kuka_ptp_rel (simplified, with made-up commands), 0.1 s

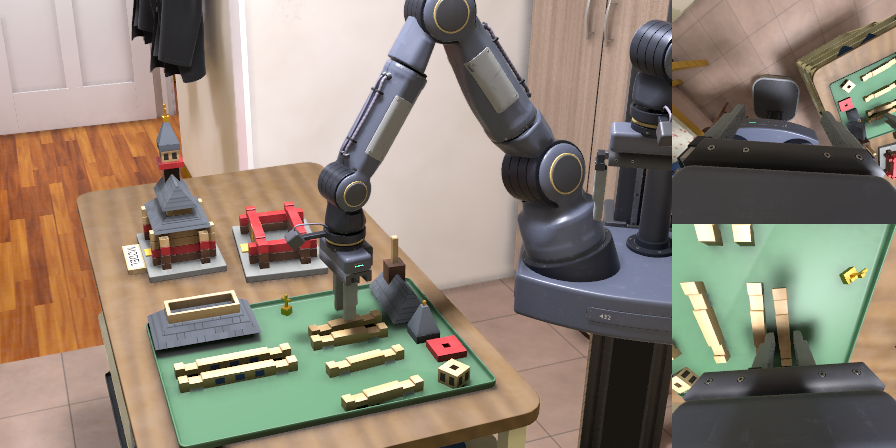R joints 45 17 -13 113 -13 33 4, 248 -507 47, 0 0 -100, -78 -62 0, 27. L joints -48 30 -1 80 -13 85 50, 373 -58 319, 0 0 -100, 0 -100 0, 110. Torso joints 579. Base. Camera 1584 -170 838, -88 -23 -42, -25 97 -1

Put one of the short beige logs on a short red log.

R: PTP_REL {A1 0.20, A2 0.71, A3 -0.01, A4 -0.07, A5 0.15, A6 -0.65, A7 -0.15}
L: PTP_REL {A1 -0.01, A2 0.04, A3 0.00, A4 -0.06, A5 0.00, A6 0.02, A7 0.01}
